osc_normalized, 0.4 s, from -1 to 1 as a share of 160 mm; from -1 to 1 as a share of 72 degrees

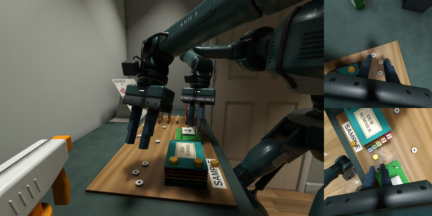R 384 -69 730, 21 31 -93, 84 -55 0, 15. L 579 81 751, 28 25 -93, 67 -74 0, 32. Base. Camera 578 390 887, -17 -96 -21, -98 17 0

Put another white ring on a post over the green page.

[-0.067, -0.073, -0.008, 0.000, 0.000, 0.000, 0.78, 0.000, 0.000, 0.000, 0.000, 0.000, 0.000, 0.42, 0.000, 0.000, 0.000]
